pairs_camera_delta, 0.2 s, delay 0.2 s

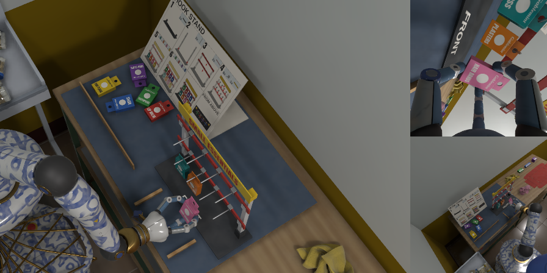R -56 230 1667, 78 -29 55, 30 -59 -75, 57, tips 0 -36 147, 32 19 146, -31 18 147. Base. Camera 1674, 5 -48 -87

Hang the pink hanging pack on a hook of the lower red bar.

position x=+14 y=-7 z=+8 grip=-15 thumb thumb_x=+0 thumb_y=+4 thumb_z=-1 index index_x=-7 index_y=-2 index_z=-2 middle middle_x=+7 middle_y=-3 middle_z=-1 | base forward=+0 left=+0 turn_left=+0.0
